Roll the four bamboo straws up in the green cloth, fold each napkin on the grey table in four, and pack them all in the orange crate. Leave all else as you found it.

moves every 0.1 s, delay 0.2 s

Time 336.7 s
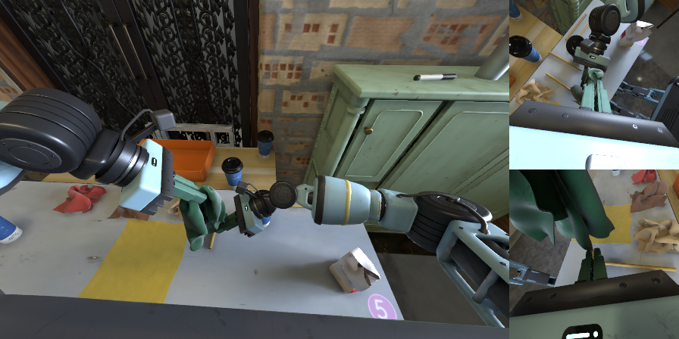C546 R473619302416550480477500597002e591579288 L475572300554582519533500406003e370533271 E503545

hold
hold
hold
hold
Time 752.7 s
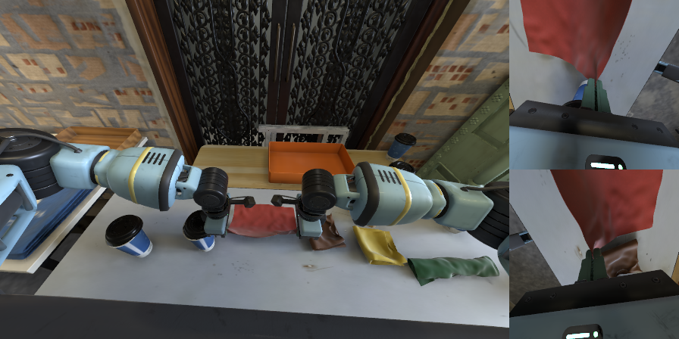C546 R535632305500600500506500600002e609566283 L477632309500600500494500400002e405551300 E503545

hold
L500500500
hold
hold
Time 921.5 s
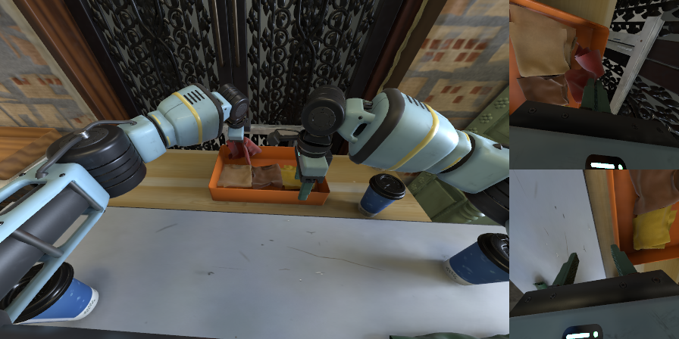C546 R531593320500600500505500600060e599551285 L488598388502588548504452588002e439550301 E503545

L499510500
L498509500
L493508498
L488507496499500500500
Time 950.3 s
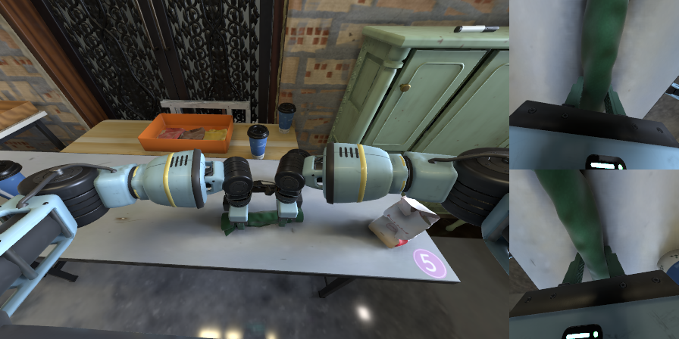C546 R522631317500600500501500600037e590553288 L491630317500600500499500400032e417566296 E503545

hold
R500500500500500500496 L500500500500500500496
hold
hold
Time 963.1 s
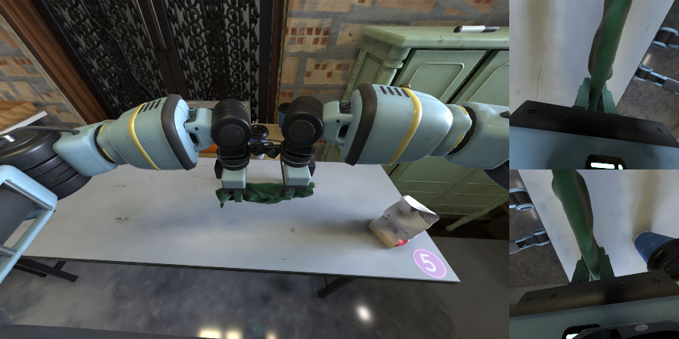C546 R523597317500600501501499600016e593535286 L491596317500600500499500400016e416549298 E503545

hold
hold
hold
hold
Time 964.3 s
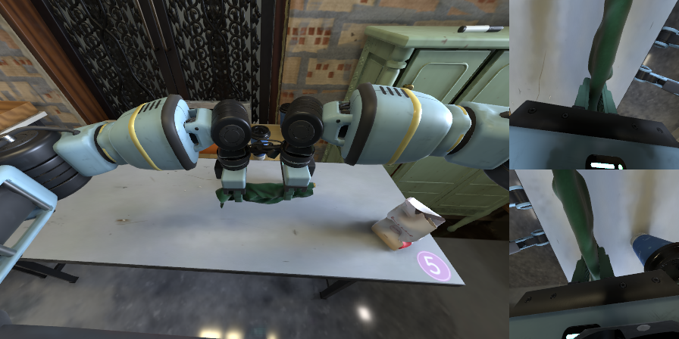C546 R522597317500600501501499600016e594535286 L490597317500600500499500400016e416549298 E503545

B507508500
B507508500
B507508500
B506507500
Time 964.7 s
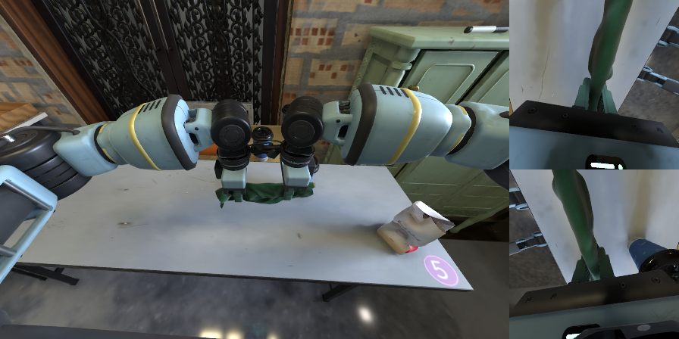C546 R522597317500600501501499600016e594535286 L490597317500600500499500400016e416549298 E503545

B506507500
B506506500
B505506500
B504505500
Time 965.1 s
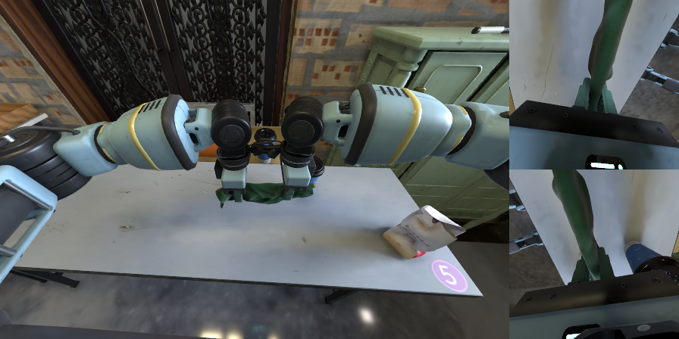C546 R522597317500600501501499600016e593535286 L491597317500600500499500400016e416549298 E503545

B503504500
B502502500
B502501500
hold
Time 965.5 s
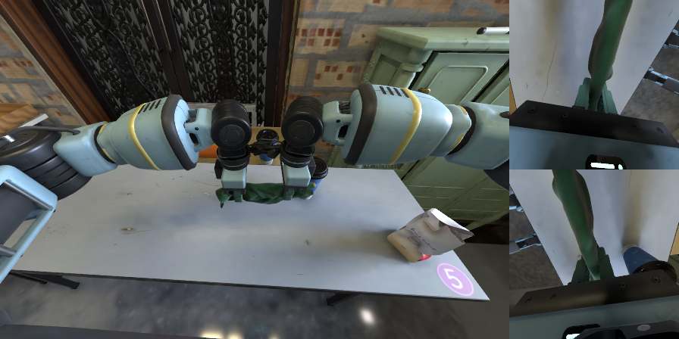C546 R522597317500600501501499600016e594535286 L491597317500600500499500400016e416549298 E503545

B501501500
B501502500
B503504500
B504505500
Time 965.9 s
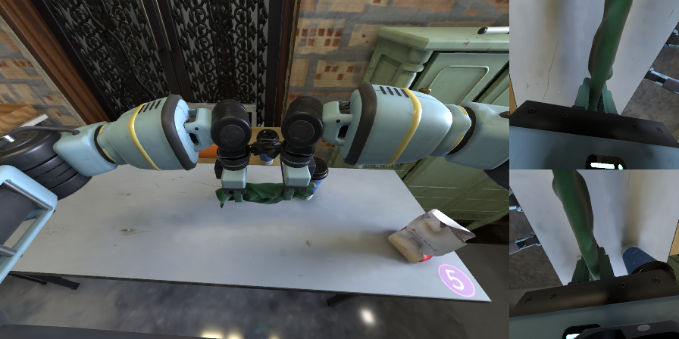C546 R522597317500600501501499600016e593535286 L490597317500600500499500400016e416549298 E503545

B505506500
B506506500
B506507500
B506507500
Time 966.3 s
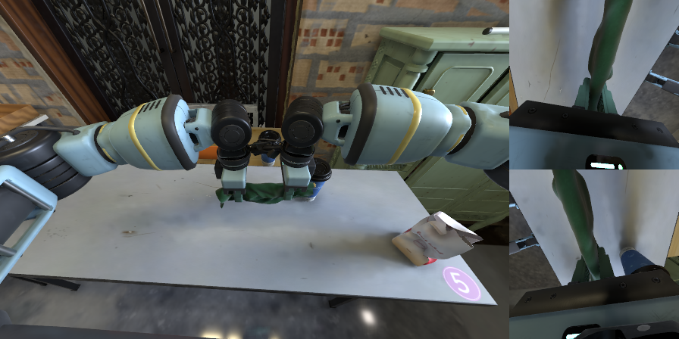C546 R522597317500600501501499600016e593535286 L491597317500600500499500400016e416549298 E503545

B507507500
B507508500
B507508500
B506507499
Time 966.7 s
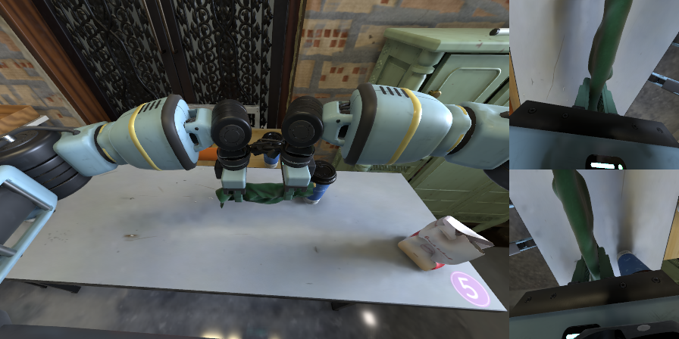C546 R522597317500600501501499600016e594535286 L491597317500600500499500400016e416550298 E503545

B506507500
B505506500
B505505500
B504504500
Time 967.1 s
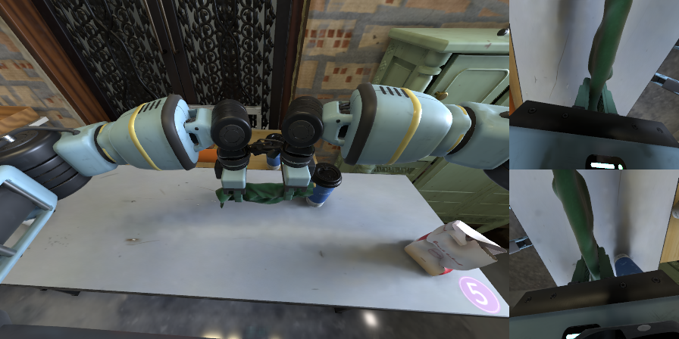C546 R522597317500600501501499600016e594535286 L490597317500600500499500400016e416549298 E503545

B503503500
B501502500
hold
B501501500
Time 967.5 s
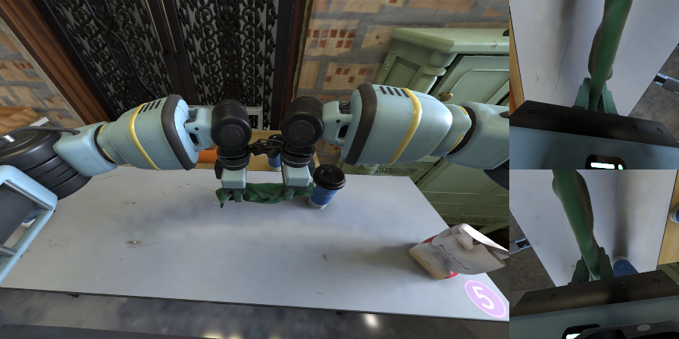C546 R522597317500600501501499600016e594535286 L491597317500600500499500400016e416549298 E503545

B502502500
B503503500
B503504500
B504505500
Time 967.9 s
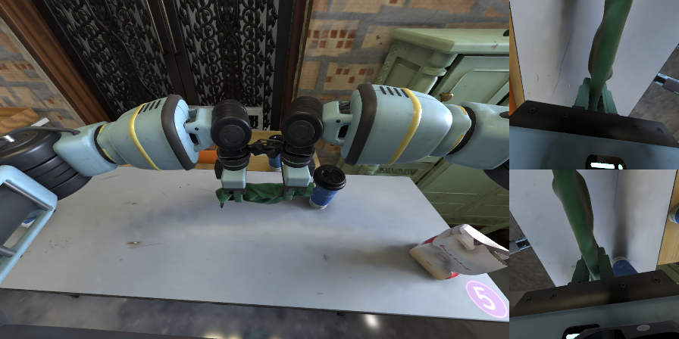C546 R522597317500600501501499600016e593535286 L490597317500600500499500400016e416549298 E503545

B505506500
B506506500
B506507500
B507508500
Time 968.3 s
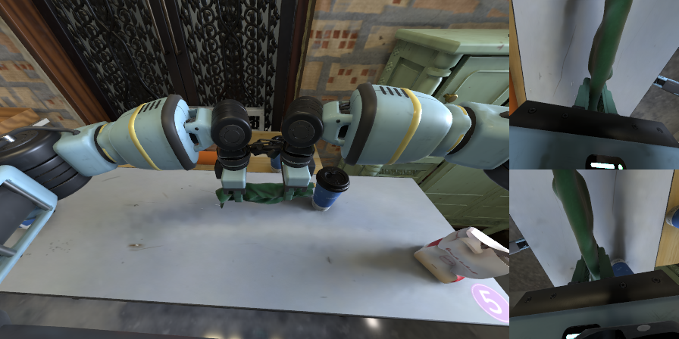C546 R522597317500600501501499600016e594535286 L491597317500600500499500400016e416549298 E503545

B507508500
B507507500
B506507500
B506507500
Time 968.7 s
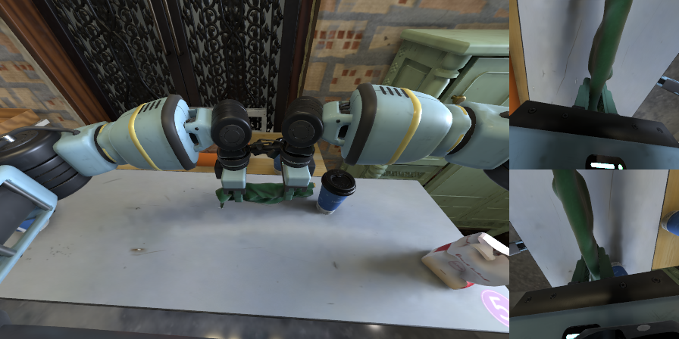C546 R523597317500600501501499600016e594535286 L491597317500600500499500400016e416549298 E503545

B506507500
B505506500
B504505500
B503503500
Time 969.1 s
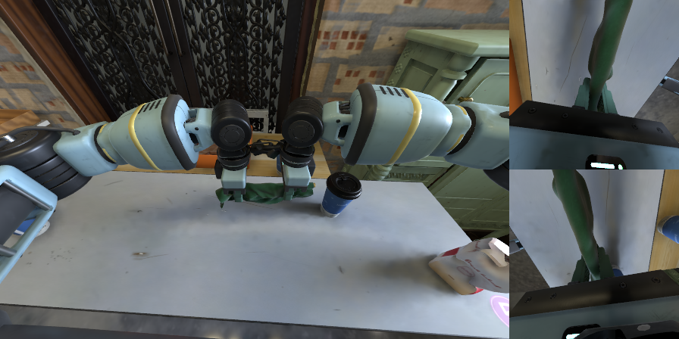C546 R522597317500600501501499600016e594535286 L491597317500600500499500400016e416549298 E503545

B502502500
hold
B501501500
B501501500
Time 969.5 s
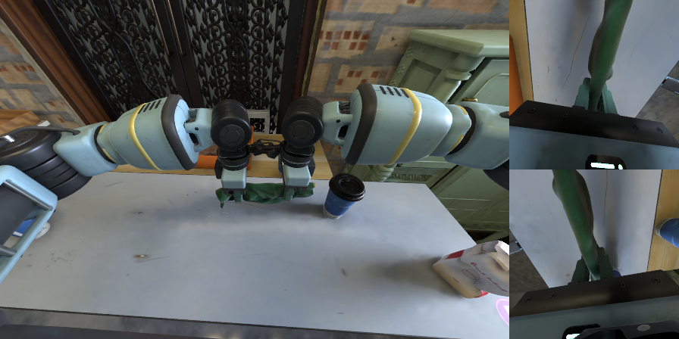C546 R522597317500600501501499600016e593535286 L491597317500600500499500400016e416549298 E503545

B502502500
B503504500
B504505500
B505506499
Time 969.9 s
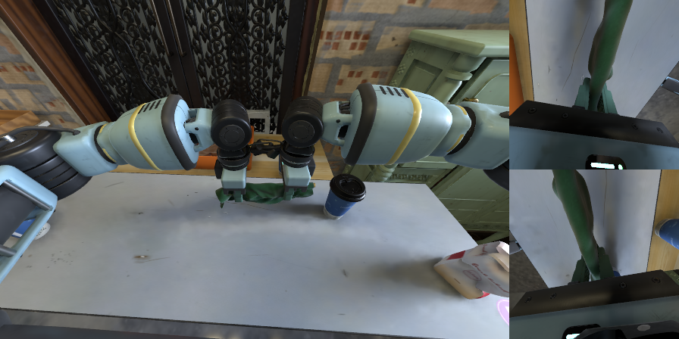C546 R522597317500600501501499600016e593535286 L490597317500600500499500400016e416549298 E503545

B506506500
B506507500
B506507500
B507508500
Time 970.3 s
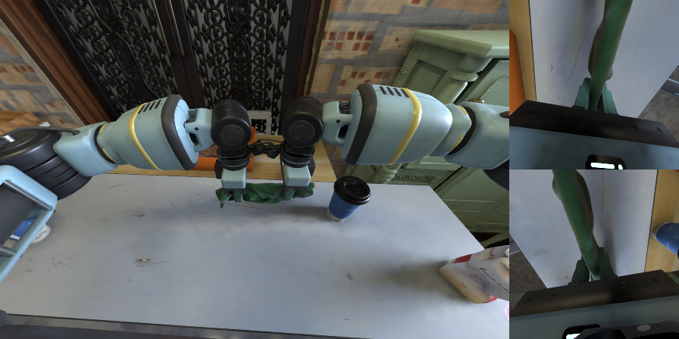C546 R522597317500600501501499600016e594535286 L491597317500600500499500400016e416549298 E503545

B507508500
B507507500
B506507500
B506507500
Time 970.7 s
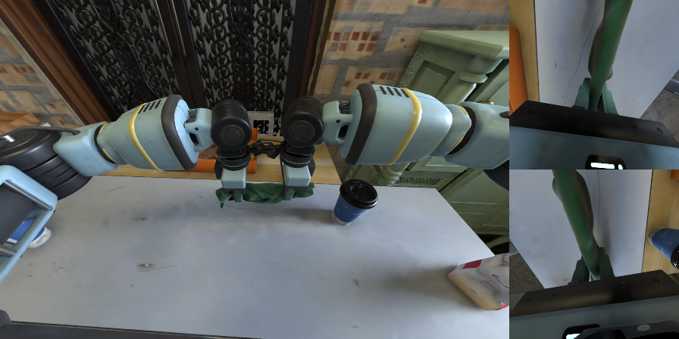C546 R522597317500600501501499600016e594535286 L491597317500600500499500400016e416549298 E503545

B505506500
B505505500
B504504500
B503503500
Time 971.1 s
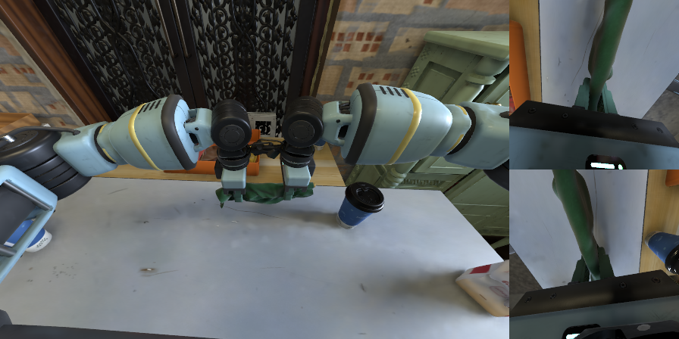C546 R523597317500600501501499600016e594535286 L491597317500600500499500400016e416549298 E503545

hold
B501501500
hold
B501502500
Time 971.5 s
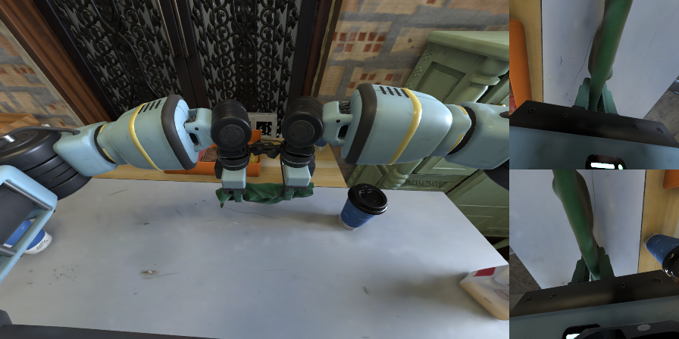C546 R523597317500600501501499600016e594535286 L491597317500600500499500400016e416549298 E503545

B502503500
B504504500
B505505500
B505506500
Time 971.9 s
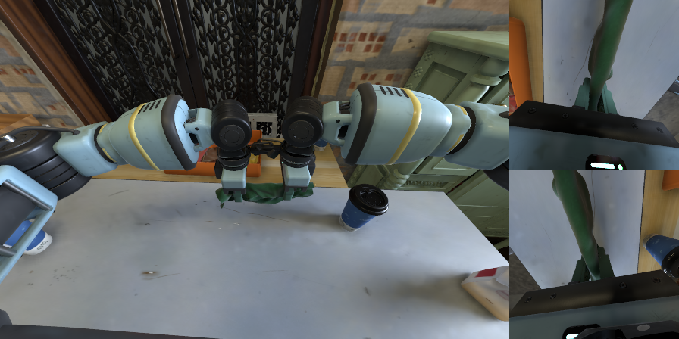C546 R522597317500600501501499600016e594535286 L491597317500600500499500400016e416550298 E503545

B506507500
B506507500
B507508500
B507508500
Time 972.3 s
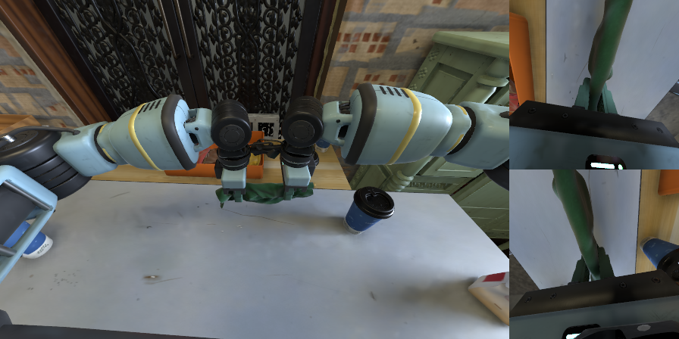C546 R522597317500600501501499600016e593535287 L490597317500600500499500400016e416549298 E503545

B507508499
B506507499
B506507500
B506506501
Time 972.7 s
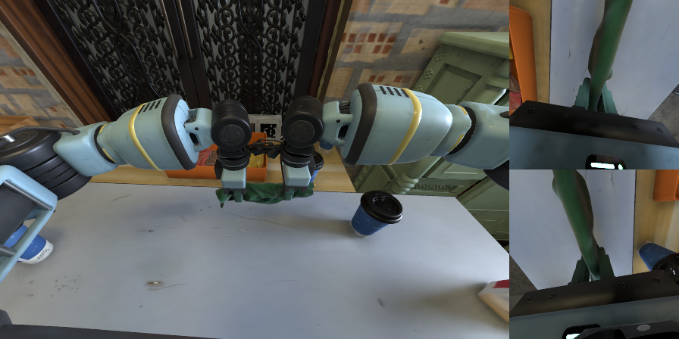C546 R522597317500600501501499600016e594535286 L491597317500600500499500400016e416549298 E503545

B505505500
B504504500
B503504500
hold
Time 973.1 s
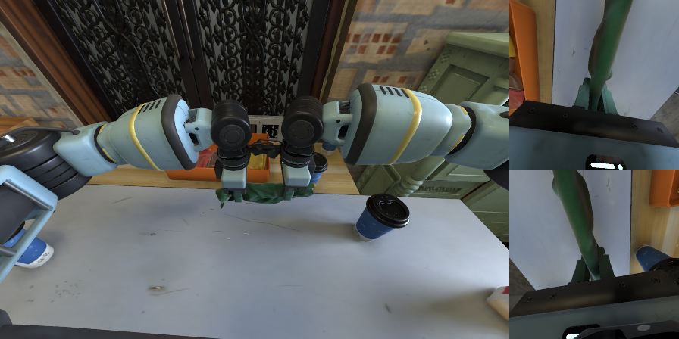C546 R523597317500600501501499600016e594535286 L491597317500600500499500400016e416549298 E503545

hold
B501501500
hold
B502503500
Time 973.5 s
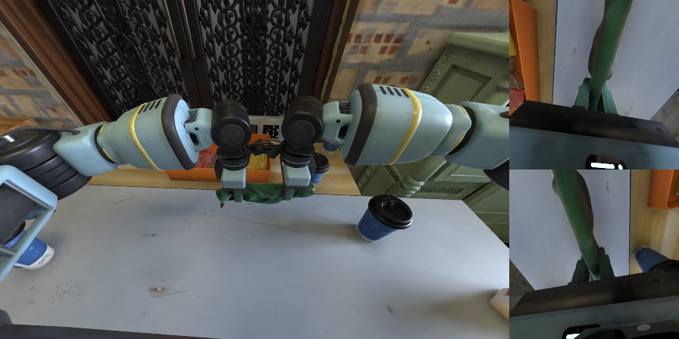C546 R522597317500600501501499600016e593535286 L491597317500600500499500400016e416549298 E503545

B503504500
B505505500
B505505500
B506506500
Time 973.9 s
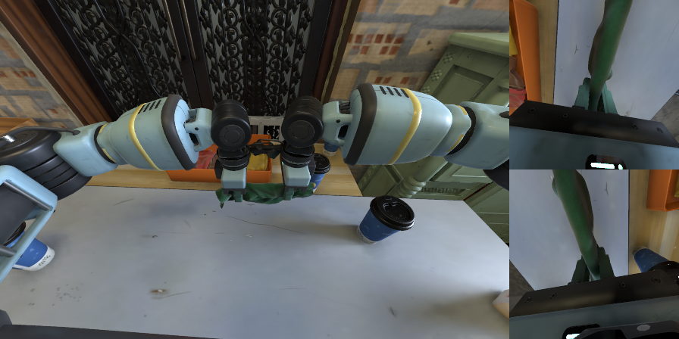C546 R522597317500600501501499600016e594535286 L491597317500600500499500400016e416549298 E503545

B506507500
B507508500
B507508500
B507508500
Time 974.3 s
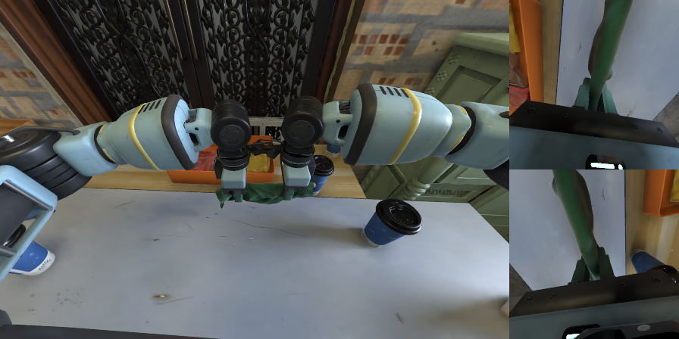C546 R522597317500600501501499600016e594535286 L490597317500600500499500400016e416549298 E503545

B506507500
B506507500
B506506500
B505506500
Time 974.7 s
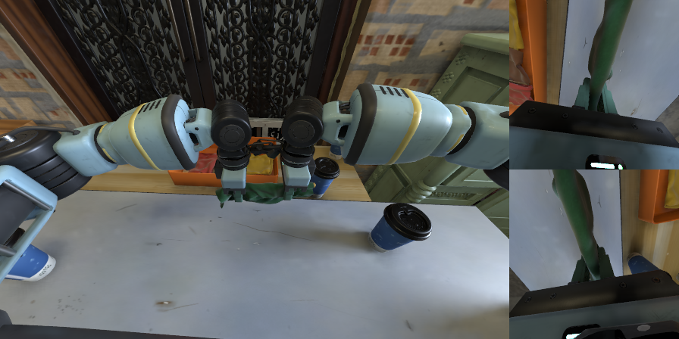C546 R522597317500600501501499600016e594535286 L491597317500600500499500400016e416549298 E503545

B504505500
B503504499
B503503500
hold
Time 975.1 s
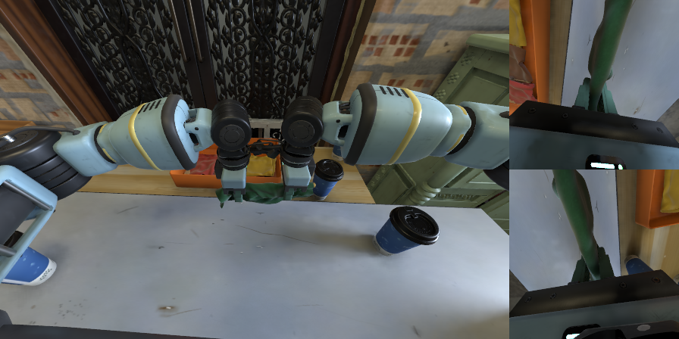C546 R522597317500600501501499600016e594535286 L491597317500600500499500400016e416549298 E503545

hold
B501501499
B502502499
B503503500
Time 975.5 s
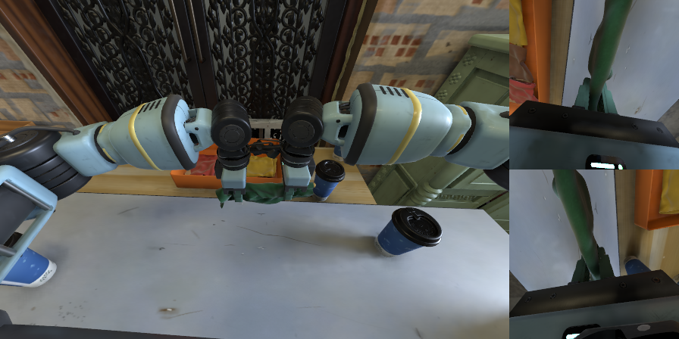C546 R522597317500600501501499600016e593535286 L491597317500600500499500400016e416549298 E503545

B504504501
B504506500
B505507500
B506507500
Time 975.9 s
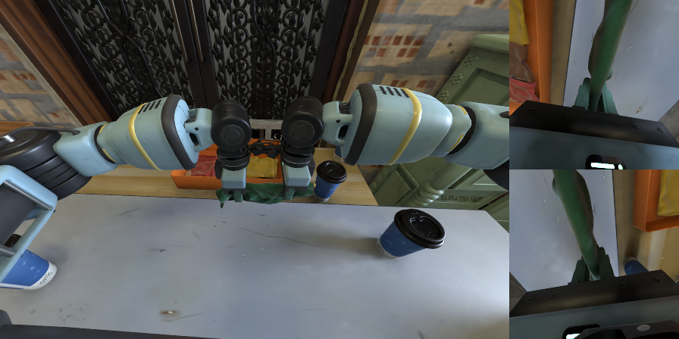C546 R522597317500600501501499600016e594535286 L491597317500600500499500400016e416549298 E503545

B507507500
B507507500
B507508500
B506508500
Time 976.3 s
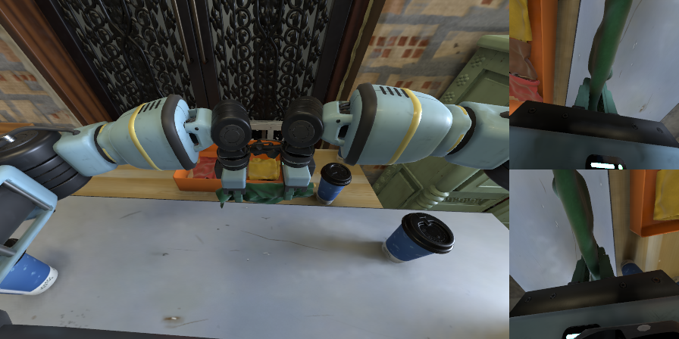C546 R522597317500600501501499600016e594535286 L491597317500600500499500400016e416549298 E503545

B506507500
B506507500
B506506500
B505505500
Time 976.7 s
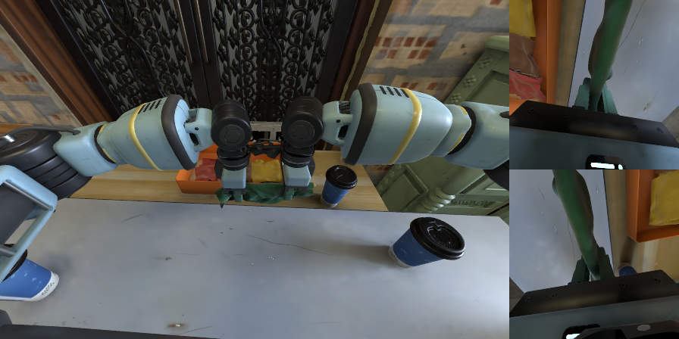C546 R523597317500600501501499600016e594535286 L491597317500600500499500400016e416549298 E503545

B504504500
B503503500
B502502500
hold
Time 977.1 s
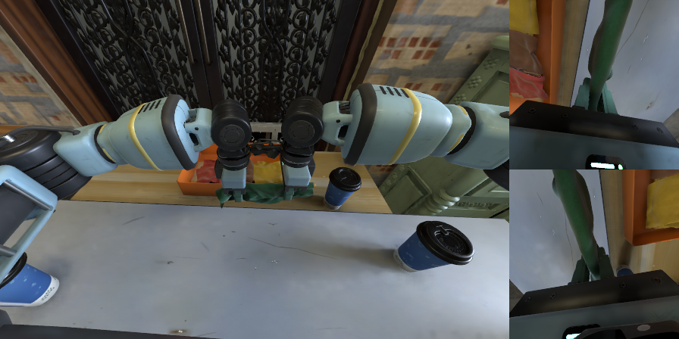C546 R522597317500600501501499600016e594535286 L491597317500600500499500400016e416549298 E503545

B500501500
B501502500
B503504500
B505505500
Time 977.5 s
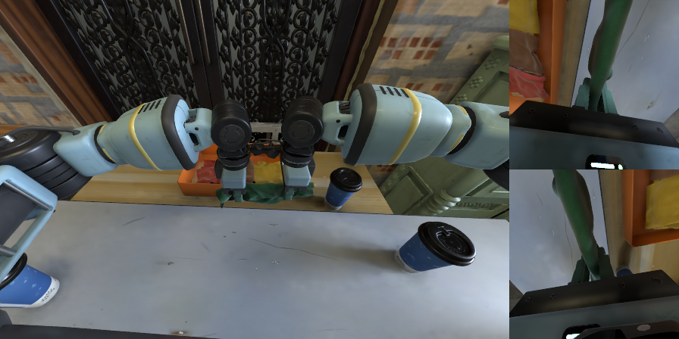C546 R522597317500600501501499600016e593535286 L490597317500600500499500400016e416549298 E503545

B506506500
B506507500
B506507499
B506507499
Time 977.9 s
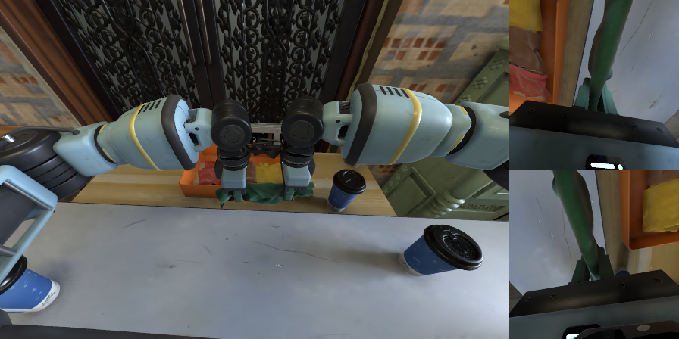C546 R522597317500600501501499600016e594535286 L491597317500600500499500400016e416549298 E503545

B506507500
B506507501
B506506500
B505505500
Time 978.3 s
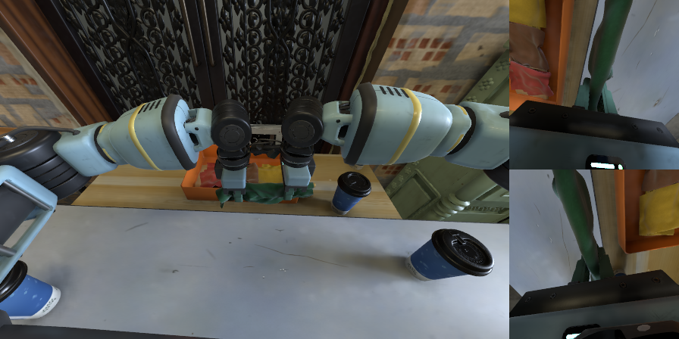C546 R522597317500600501501499600016e594535286 L491597317500600500499500400016e416549298 E503545

B503504500
hold
hold
hold
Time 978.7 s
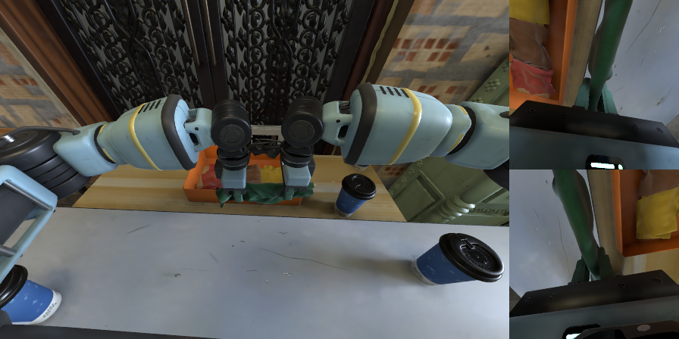C546 R522597317500600501501499600016e594535286 L491597317500600500499500400016e416549298 E503545

hold
hold
R499501510500501500500 L499501511500501500500
R499502519 L499502521
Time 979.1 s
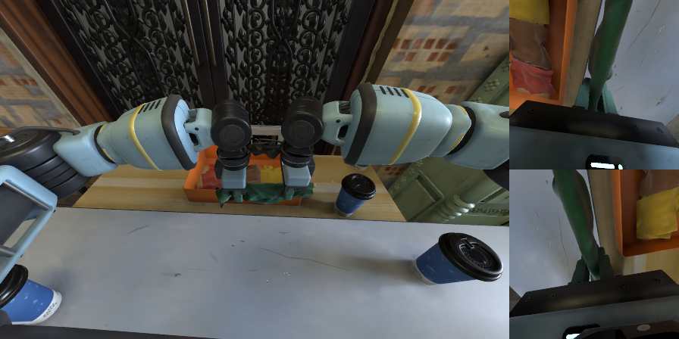C546 R522597317500600501501499600016e593535286 L490597317500600500499500400016e416549298 E503545

R499503523500501500500 L498503526500502500500
R498503524500502500500 L498503526
R498502523500502500500 L498502525501502500500
R499502523500502500500 L499502525501502500500
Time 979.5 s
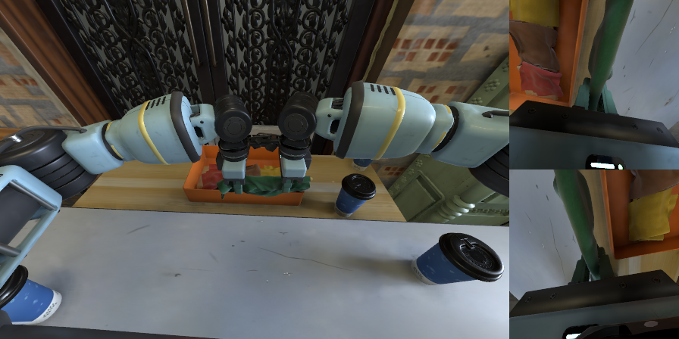C546 R522598324500600500503500600016e591536288 L490597326501600500497500400016e417550298 E503545

R499502523501502500500 L499502525500502500500
R499502523501502500500e486500504 L498503525500502500500
R498502523500502500500 L498503525
R498503523 L498503525501501500500
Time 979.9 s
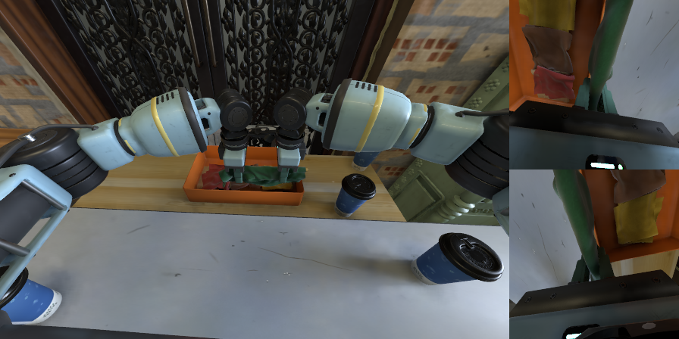C546 R521599333500600500505500600016e585538290 L490598335501600500495500400016e421550299 E503545

R499509519 L499508521
R499514516 L499514516
R499517514501501500500 L499517513
R499517514 L499516513500501501500
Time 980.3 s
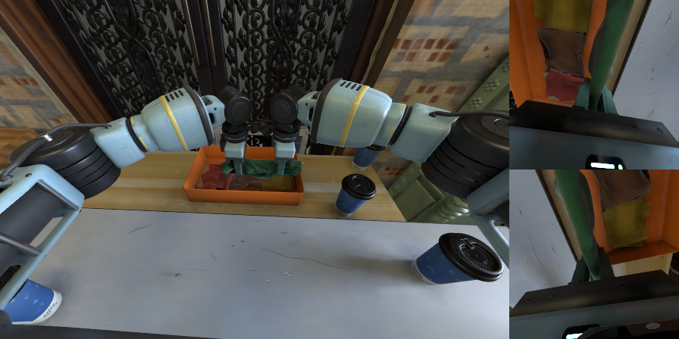C546 R521602344500600500507500600016e578540291 L489601346501600500493500400016e426551300 E503545

R500516514 L499516514
R500515512 L500515513
R500509508 L500510508
R500503503 Le501498500
